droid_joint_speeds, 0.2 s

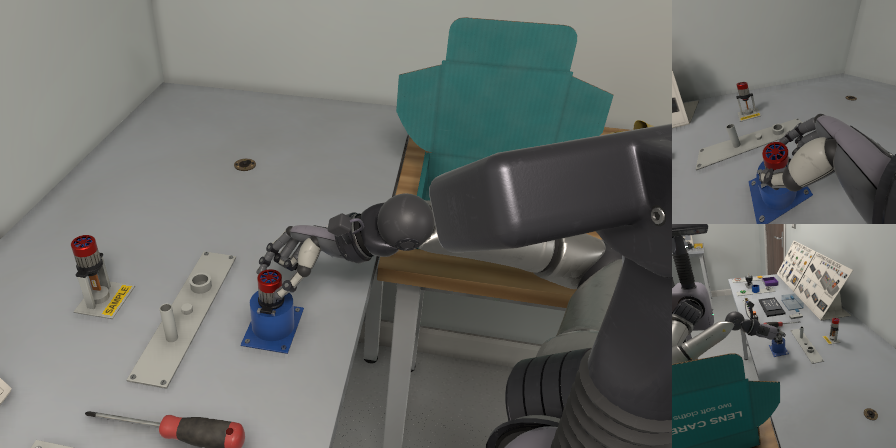R joints 140 102 56 133 -109 -53 89, 462 -236 89, 41 65 -64, 84 -54 -1, 26, tips 12 12 105, 12 65 105, 6 37 56, -8 35 50. Torso joints 589. Base. Camera 102 297 658, 36 -72 -60, -89 -45 1

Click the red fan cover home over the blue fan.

[0.00, 0.00, 0.00, 0.00, 0.00, 0.00, 0.00, 0.66, 0.005, 0.002, 0.000, 0.000, 0.000, 0.000, -0.005, 0.004, 0.011, 0.000, -0.001, 0.015, 0.000, 0.000, 0.000, 0.00]
